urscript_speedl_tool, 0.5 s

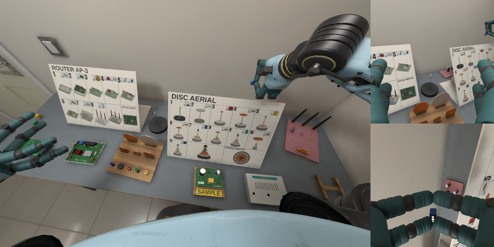R 249 286 370, 3 80 60, -3 60 -80, 0, tips 19 -6 109, 19 8 109, -19 9 109, -19 -7 109. L -340 275 169, 59 7 80, 80 -7 -59, 112, tips 19 66 131, 19 -66 131, -19 -66 131, -19 66 131. Base. Camera 1456, 0 81 58, 100 0 0

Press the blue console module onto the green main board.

speedl(in_tool([0.000, 0.000, 0.001, 0.00, 0.00, 0.00]), a=5) # right
rq_move(255) # right
set_thumb([0.000, 0.000, 0.000]) # right
set_index([0.000, 0.000, 0.000]) # right
set_middle([0.000, 0.000, 0.000]) # right
set_ring([0.000, 0.000, 0.000]) # right
speedl(in_tool([0.000, 0.000, 0.001, 0.00, 0.00, 0.00]), a=5) # left
rq_move(0) # left
set_thumb([0.000, 0.000, 0.000]) # left
set_index([0.000, 0.000, 0.000]) # left
set_middle([0.000, 0.000, 0.000]) # left
set_ring([0.000, 0.000, 0.000]) # left
set_base([0.004, 0.024, 0.034])
